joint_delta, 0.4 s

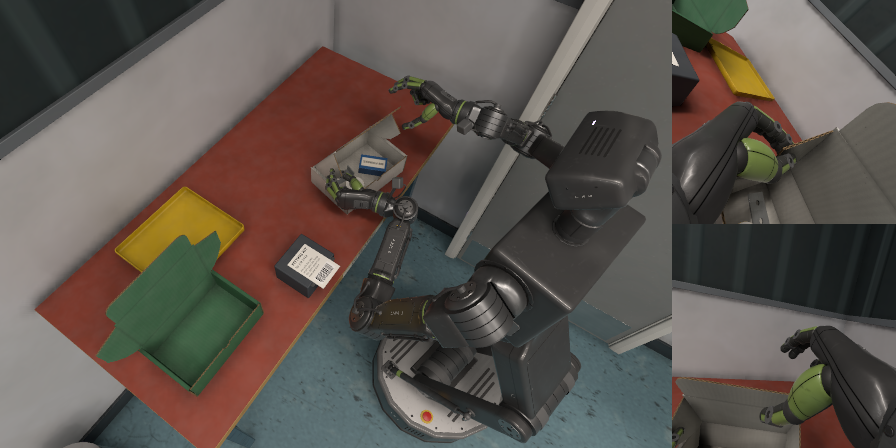R joints 49 35 -39 135 10 -78 75, 508 -89 1184, 64 44 -63, 75 -20 63, 79, tips 15 0 125, 23 94 125, 6 94 126, -10 40 66, -21 39 59. L joints 31 16 -60 104 -50 -89 162, 559 87 1014, 97 -24 -8, -24 -97 1, 0, tips 17 -39 124, 23 -52 125, 7 -53 124, -10 -43 56, -22 -42 51. Torso joints 457. Base. Camera 44 604 1969, 35 -37 -86, -68 -73 3

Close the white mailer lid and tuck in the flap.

R567442418451423576409501t500500500i500500500m500500500r500500500l500500499 L499500498498501502500500t498477489i496517491m499508496r500501500l501501500 B500500500
